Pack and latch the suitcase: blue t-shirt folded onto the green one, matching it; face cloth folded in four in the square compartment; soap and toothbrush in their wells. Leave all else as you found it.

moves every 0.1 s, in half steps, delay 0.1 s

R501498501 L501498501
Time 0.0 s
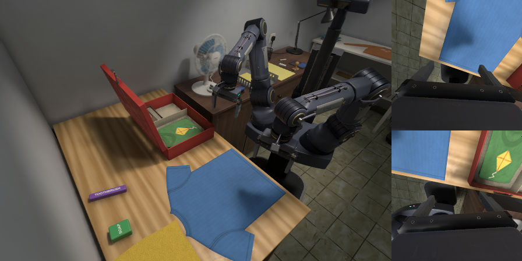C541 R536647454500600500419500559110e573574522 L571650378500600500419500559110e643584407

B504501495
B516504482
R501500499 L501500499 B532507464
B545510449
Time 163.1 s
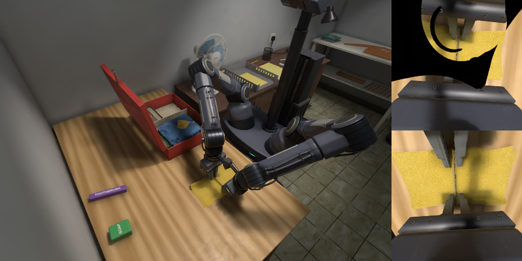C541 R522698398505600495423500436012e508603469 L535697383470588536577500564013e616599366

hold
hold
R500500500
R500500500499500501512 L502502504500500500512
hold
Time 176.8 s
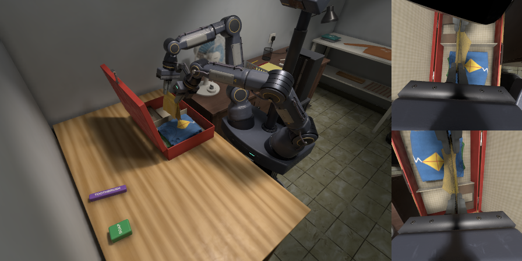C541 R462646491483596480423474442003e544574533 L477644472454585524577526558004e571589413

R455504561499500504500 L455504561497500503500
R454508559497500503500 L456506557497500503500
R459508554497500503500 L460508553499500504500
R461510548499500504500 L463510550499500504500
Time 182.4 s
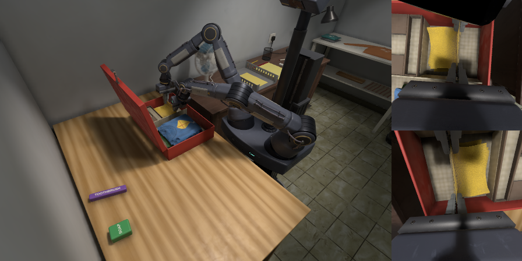C541 R457689532497600492420493440003e522583535 L472688513466588534579507560004e548616441

R512512508505500491500 L513512506505500491500
R509506505
L504500501
R503498500
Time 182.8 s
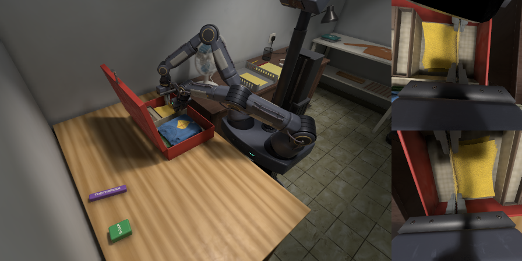C541 R458691534502600494420498440003e520584535 L473690514471588536580501560004e546618441

hold
hold
hold
R506502503501500499500 L507502501501500499500
R509504505503500497510 L512506505503500497506
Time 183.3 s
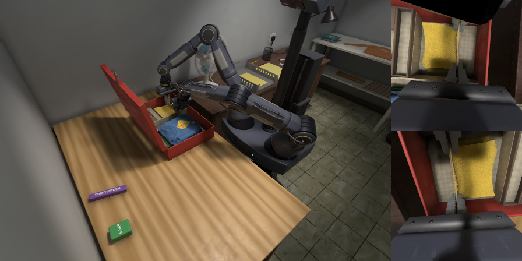C541 R458691534502600494420498440003e520584535 L474690514471588536580501560004e546618441

R512504505501500499506 L512506505
R510500504500500500512 L510502504500500500511
R509496505 L509496502
R507494504 L507494504500500500503
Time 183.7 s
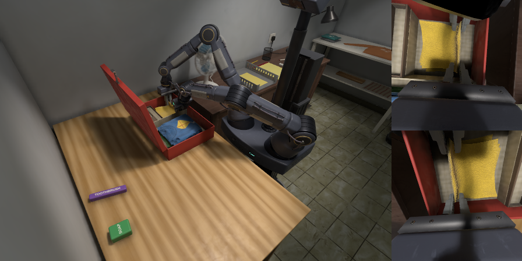C541 R460692535503600495420500440013e520584535 L475691515472588537580500560015e546618440

R509492505 L509492505
R509490505 L509488505
R510482504 L509480505
R507470501 L507468504
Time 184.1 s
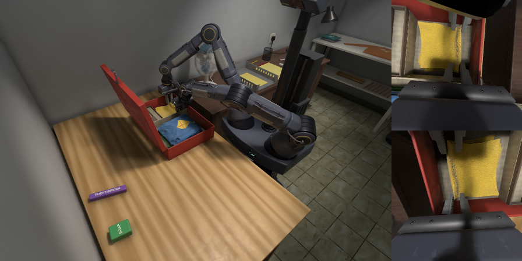C541 R461691536503600495420500440015e521584535 L477689516472589537580500560016e547617441

R501448499 L503448500
R497430494501500501505 L498432493501500501504
R492418485 L491418483
R489420476 L488420475500500500500
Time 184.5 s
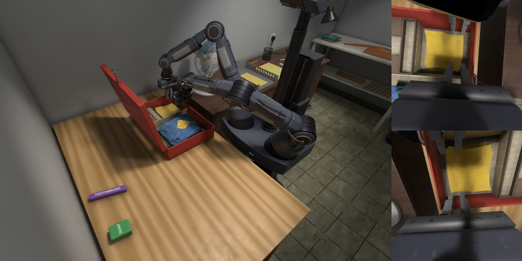C541 R461679535503600496420499440015e526581534 L476678516472588538580500560016e549613440

R492448482 L492448482
R498482493 L500482494
hold
hold
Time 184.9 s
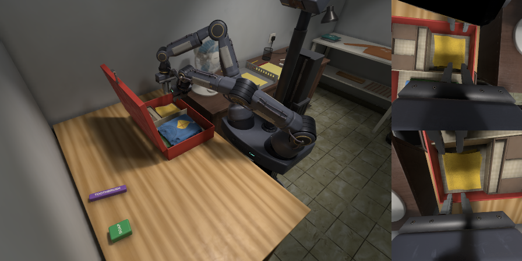C541 R459670533503600496420500440020e529579534 L475669513472588538580500560020e550610439

R503498500
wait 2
R501496496500506500500 L509488481499496499500e503494481
R498492493501514501500 L518478462497494497503
R497490489503518500500 L522470449497492497500
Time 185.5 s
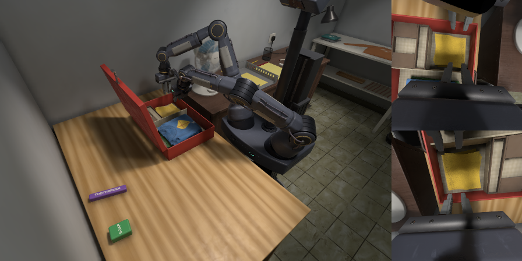C541 R459670532503600496418500442020e529579534 L475668510472589537579500562020e550610438

R497492489504518501500 L526468445496490496506
R498494490503520503500 L529468442496490496500
R498492487503524503500 L530468435494488495500
R498492487503524503500 L531470431494488495500
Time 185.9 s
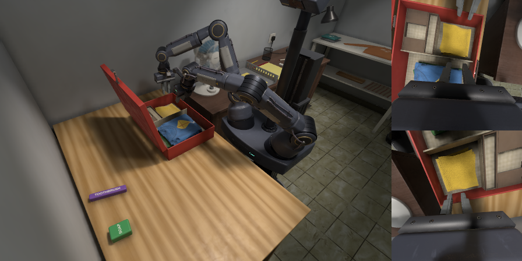C541 R458669530501600498411500455020e529579533 L481661498472590532574499567026e556602429

R497494489501524501500 L532474429494488495506
R497494489501528501500 L536478422494484495500
R495496487503530500500 L539482419496480496503
R498498487501530501500 L539486413498478496500
